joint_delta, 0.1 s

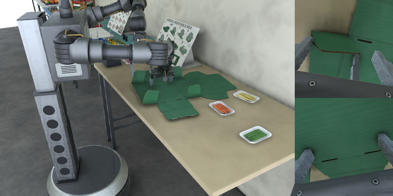R joints 87 12 -101 87 -53 7 69, 522 26 838, -6 44 -90, -99 -13 0, 109. L joints 108 8 -112 118 -65 7 116, 413 65 900, 0 0 -100, 99 13 0, 102. Torso joints 688. Base. Camera 269 -1344 1517, 11 86 -49, 99 -14 -3

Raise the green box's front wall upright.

R494498494496503494495501 L514510500458494529453498 B500500500
